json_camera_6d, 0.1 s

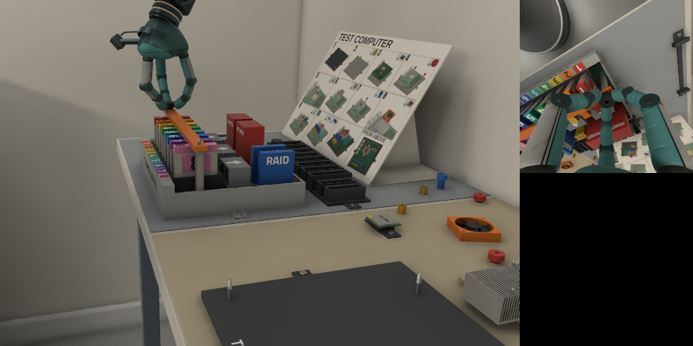R -183 -143 1037, 4 92 39, 62 -32 71, 18, tips 0 -16 150, 15 9 151, -16 9 151. Base. Camera 331, 3 -95 -32
{"arm": {"position": [-0.183, -0.143, 1.037], "rotation": [-0.782, -0.217, 0.585, 0.623, -0.325, 0.712], "gripper": 0.018, "thumb": [0.000, -0.016, 0.150], "index": [0.015, 0.009, 0.151], "middle": [-0.016, 0.009, 0.151]}, "base": [0.000, 0.000, 0.000]}

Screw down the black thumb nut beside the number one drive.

{"arm": {"position": [-0.182, -0.143, 1.037], "rotation": [-0.374, -0.307, 0.875, 0.925, -0.192, 0.328], "gripper": 0.020, "thumb": [0.000, 0.011, 0.134], "index": [-0.019, -0.011, 0.122], "middle": [0.019, -0.011, 0.123]}, "base": [0.000, 0.000, 0.000]}
